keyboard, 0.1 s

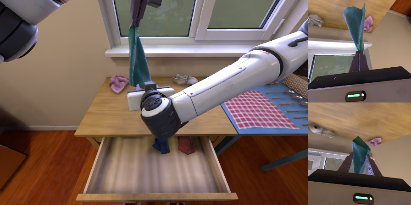R -35 265 356, -19 39 90, -98 0 -20, 50. L -68 66 477, -31 65 69, -91 -1 -40, 4. Base. Head 0 45. Camera 1290, 0 71 71, 100 0 0

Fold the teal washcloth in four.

R> a10 f2 w1 i2 L> f1 w2 q1 x4
